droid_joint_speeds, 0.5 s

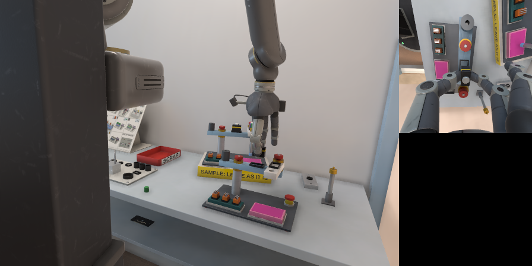R joints 44 38 5 117 -9 24 -31, 442 -305 182, 7 -1 -100, 97 -22 7, 13, tips 0 -20 175, 30 94 176, 0 17 178, -30 96 176. Torso joints 915. Base. Camera -338 -290 385, 95 22 -21, 23 -97 4

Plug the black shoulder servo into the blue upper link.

[-0.01, 0.08, -0.01, -0.02, 0.01, -0.07, 0.02, 1.00, 0.000, 0.000, 0.000, 0.000, 0.000, 0.000, 0.000, 0.000, 0.000, 0.000, 0.000, 0.000, 0.000, 0.000, 0.000, 0.000]
